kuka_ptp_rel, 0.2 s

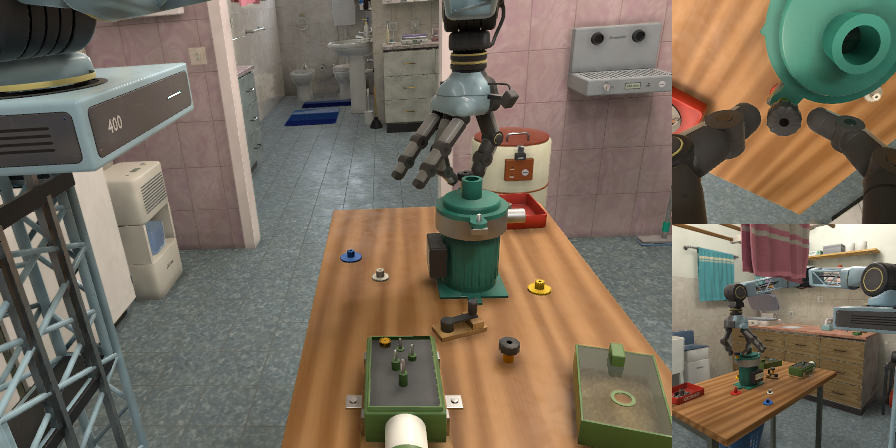R joints 25 83 78 107 -86 77 -132, 643 261 190, 0 0 -100, -84 -54 1, 37, tips 0 -31 175, 30 125 156, 0 29 178, -30 125 156. Torso joints 677. Base. Camera 486 -658 488, -8 92 -39, 100 6 -7

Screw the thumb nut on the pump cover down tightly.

PTP_REL {A1 0.25, A2 0.18, A3 0.24, A4 0.26, A5 -0.40, A6 -0.16, A7 -17.74}
GRIP(37.0)
SET_torso({t1 -1.4})
